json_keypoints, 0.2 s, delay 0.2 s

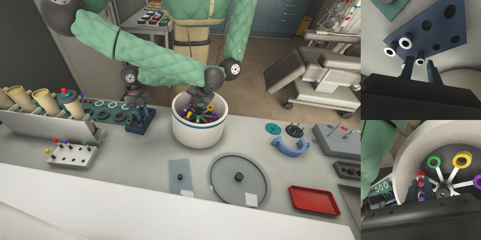R 528 -80 913, -43 -24 -87, 41 81 -43, 15. L 521 -331 832, 26 14 -95, -45 89 1, 33. Base. Camera 1141 -199 1429, -69 7 -72, 9 100 1
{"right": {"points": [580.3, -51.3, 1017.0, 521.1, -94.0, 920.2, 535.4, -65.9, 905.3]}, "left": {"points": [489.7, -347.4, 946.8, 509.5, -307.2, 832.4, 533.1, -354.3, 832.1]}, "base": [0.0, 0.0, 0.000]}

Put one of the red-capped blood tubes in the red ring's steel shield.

{"right": {"points": [580.8, -52.2, 1017.6, 524.7, -88.6, 917.5, 533.0, -72.5, 909.0]}, "left": {"points": [489.9, -348.6, 945.6, 509.8, -308.4, 831.2, 533.3, -355.5, 830.9]}, "base": [0.0, -0.1, 0.000]}
